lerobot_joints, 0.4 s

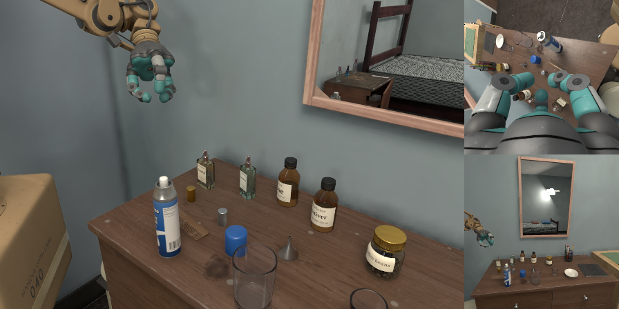R joints -32 10 119 -44 105 -87, 450 85 297, 14 -71 -69, -32 63 -71, 24, tips 0 -24 118, 19 11 117, -19 11 117. Torso joints 107. Camera 497 -667 501, 15 89 -43, 99 -16 1
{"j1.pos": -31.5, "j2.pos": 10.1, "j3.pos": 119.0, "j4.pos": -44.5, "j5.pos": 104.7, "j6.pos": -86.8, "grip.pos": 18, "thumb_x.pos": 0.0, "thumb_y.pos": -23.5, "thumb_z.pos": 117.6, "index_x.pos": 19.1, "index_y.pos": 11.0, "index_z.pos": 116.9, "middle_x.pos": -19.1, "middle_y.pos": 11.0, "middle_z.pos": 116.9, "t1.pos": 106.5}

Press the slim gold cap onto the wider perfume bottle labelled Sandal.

{"j1.pos": -26.9, "j2.pos": 11.0, "j3.pos": 116.5, "j4.pos": -33.3, "j5.pos": 101.3, "j6.pos": -73.8, "grip.pos": 24, "thumb_x.pos": 0.0, "thumb_y.pos": -26.7, "thumb_z.pos": 119.7, "index_x.pos": 22.8, "index_y.pos": 13.6, "index_z.pos": 119.4, "middle_x.pos": -22.8, "middle_y.pos": 13.6, "middle_z.pos": 119.4, "t1.pos": 106.5}
